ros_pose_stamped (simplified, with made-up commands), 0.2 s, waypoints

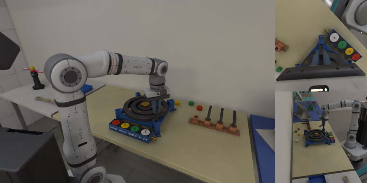R 344 -244 138, 3 1 -100, -44 90 0, 12. Base. Camera -313 -282 560, 88 17 -43, 17 -98 -4
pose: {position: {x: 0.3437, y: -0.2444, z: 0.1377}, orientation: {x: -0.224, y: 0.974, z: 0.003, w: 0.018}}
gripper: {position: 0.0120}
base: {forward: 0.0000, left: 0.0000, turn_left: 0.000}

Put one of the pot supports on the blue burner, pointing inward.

pose: {position: {x: 0.3436, y: -0.2448, z: 0.1335}, orientation: {x: -0.224, y: 0.974, z: 0.003, w: 0.018}}
gripper: {position: 0.0000}
base: {forward: 0.0001, left: 0.0000, turn_left: 0.000}
